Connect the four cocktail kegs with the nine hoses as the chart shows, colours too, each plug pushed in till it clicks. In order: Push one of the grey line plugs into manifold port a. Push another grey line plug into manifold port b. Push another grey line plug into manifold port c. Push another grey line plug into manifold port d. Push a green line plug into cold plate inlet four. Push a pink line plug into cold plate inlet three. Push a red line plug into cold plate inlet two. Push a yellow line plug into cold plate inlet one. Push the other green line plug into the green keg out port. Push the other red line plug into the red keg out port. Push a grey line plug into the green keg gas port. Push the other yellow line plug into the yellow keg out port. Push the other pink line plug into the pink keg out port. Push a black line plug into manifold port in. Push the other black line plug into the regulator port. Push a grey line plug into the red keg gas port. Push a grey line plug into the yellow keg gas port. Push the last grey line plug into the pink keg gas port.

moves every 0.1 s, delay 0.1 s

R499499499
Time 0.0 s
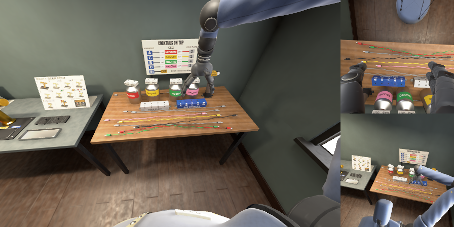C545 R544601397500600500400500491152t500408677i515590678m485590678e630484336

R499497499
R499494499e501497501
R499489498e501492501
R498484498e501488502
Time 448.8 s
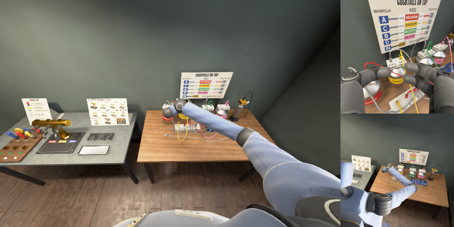C545 R525666441540544581587508452028t500474659i515524660m485525660e611640340

hold
R499498498
hold
R495499495502498502500
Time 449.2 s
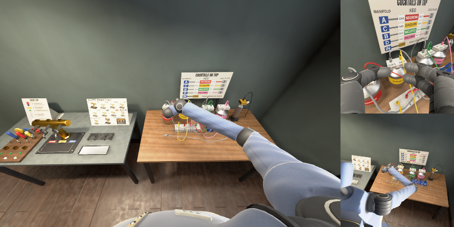C545 R525665441540543581587508452028t500474659i515524660m485525660e612640340

R488499488504495508500
R484499483505492512500
R483500481504491514500
R484500483502492513500
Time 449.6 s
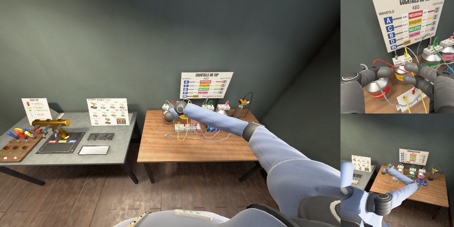C545 R520666436528542586589522461028t500474659i515524660m485525660e617632343

R487500486501494511500
R489500489500495510500
R490500490499495509500
R490500490498495509500
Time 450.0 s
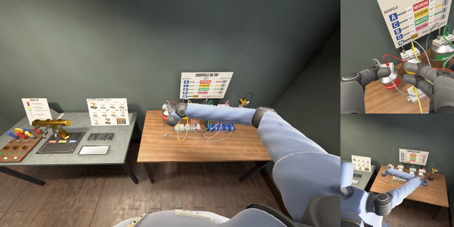C545 R514666430513543589587538469028t500474659i515524660m485525660e624612352

R490501489498495510500e506439518
R490502489498495511500e504435515
R489503489497495512500e502440513
R487506487495494514500e501444510
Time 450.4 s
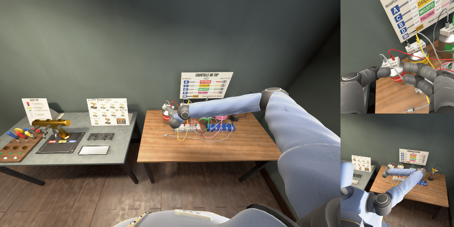C545 R510668426500545589582550474028t500474659i515524660m485525660e625588359

R485509486494494516500
R486513488492496517500
R487517490490497517500
R488520491489499516500
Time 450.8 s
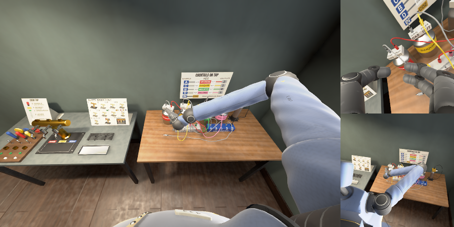C545 R505673422486550585572564474028t500474659i515524660m485525660e624570363

R488520492489501515500
R487520492488504514500e506523493
R487520492487506512500e503524495
R487520492486508510500e497526497
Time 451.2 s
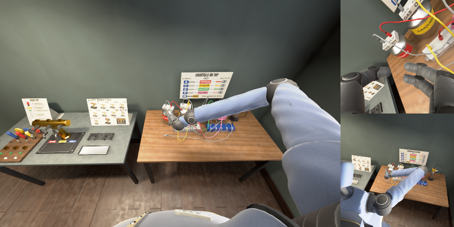C545 R500682418475559577555574461028t500474659i515524660m485525660e627577360

R488520493486510508500e490526500
R488518493487512506500e483524504
R488518493487513504500
R488519494487513502500
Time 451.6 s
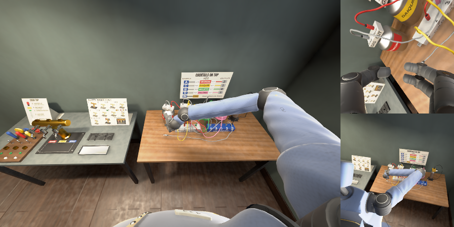C545 R495693414478572566536569437028t500474659i515524660m485525660e623588360

R488519494487514501500
R489519495487515500500
R491520497487514498500
R494520500486514497500e459504513
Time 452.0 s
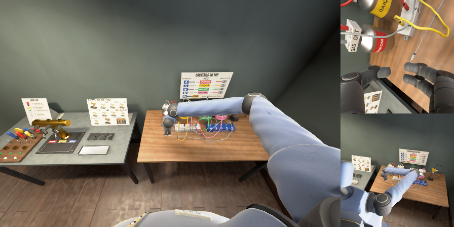C545 R491701412487582556522557421028t500474659i515524660m485525660e610598363

R497522502486513497500e460498513
R500522505485512497500e466502509
R502524505484511497500e473511504
R504523506484510498500
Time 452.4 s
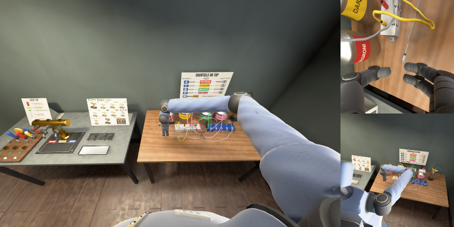C545 R491712413500592538507538408028t500474659i515524660m485525660e596600368

R505525507484509500500
R505527508483508502500
R504528506484506503500
R504527504488504503500
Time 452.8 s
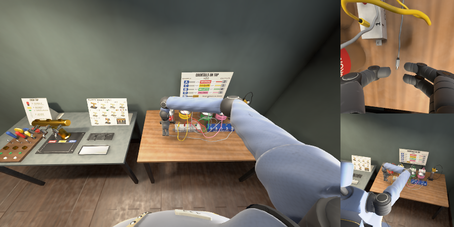C545 R493725416503599510492510401028t500474659i515524660m485525660e587606368

R503522503493503503500
R501512501497502502500
R500502500
hold
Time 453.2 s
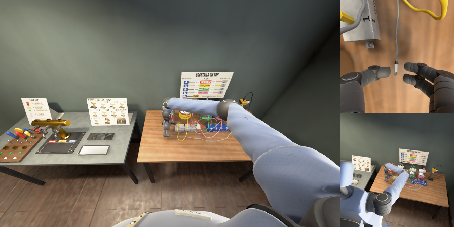C545 R494733417500600500488500401028t500474659i515524660m485525660e584611366

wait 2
R499499499
hold
R499505499
R500515500500499500500
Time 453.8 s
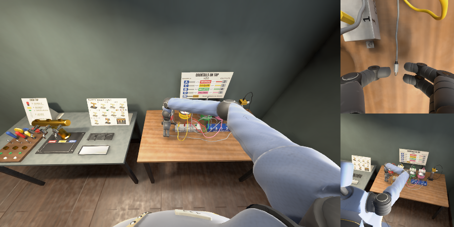C545 R494733417500600500488500401028t500474659i515524660m485525660e584611366

R500522500
R499524500
R499521500500500499500
R499515500
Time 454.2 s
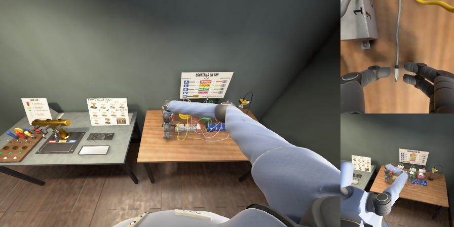C545 R495742417500600499489499401028t500474659i515524660m485525660e581615365

R499508499
R500502498
hold
hold
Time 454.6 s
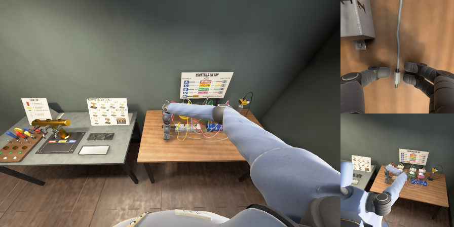C545 R494747418500600499489499401028t500474658i515524660m485524660e579617364

hold
Rt500504500i500495500m500495500
hold
hold
Rt500503500i500495500m500496500
